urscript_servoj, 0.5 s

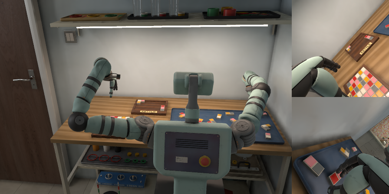R joints 130 56 -130 47 -117 156 -77, 598 -393 885, 1 0 -100, -97 -23 -1, 31, tips 13 17 105, 17 61 105, 3 61 106. L joints 114 139 -45 117 159 -114 56, 333 417 1093, 0 0 -100, -100 0 0, 81, tips 13 10 103, 18 -89 104, 3 -90 105. Torso joints 84. Base. Camera -909 28 1643, 90 15 -41, 15 -99 -3
servoj([2.2630, 0.9861, -2.2671, 0.8238, -2.0488, 2.7197, -1.3463]) # right
rq_move(157) # right
set_thumb([0.013, 0.017, 0.105]) # right
set_index([0.017, 0.061, 0.105]) # right
set_middle([0.003, 0.061, 0.106]) # right
servoj([1.9885, 2.4266, -0.7804, 2.0380, 2.7779, -1.9980, 0.9828]) # left
rq_move(0) # left
set_thumb([0.013, 0.010, 0.103]) # left
set_index([0.018, -0.089, 0.104]) # left
set_middle([0.003, -0.090, 0.105]) # left
set_torso([0.084])
set_base([0.000, 0.000, 0.0000])

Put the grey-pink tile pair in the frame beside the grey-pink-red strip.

servoj([2.2673, 0.9849, -2.2663, 0.8303, -2.0500, 2.7220, -1.3401]) # right
rq_move(156) # right
set_index([0.017, 0.060, 0.105]) # right
set_middle([0.003, 0.060, 0.106]) # right
servoj([1.9958, 2.4310, -0.7938, 2.0346, 2.7752, -1.9957, 0.9719]) # left
set_base([0.005, -0.058, 0.0015])
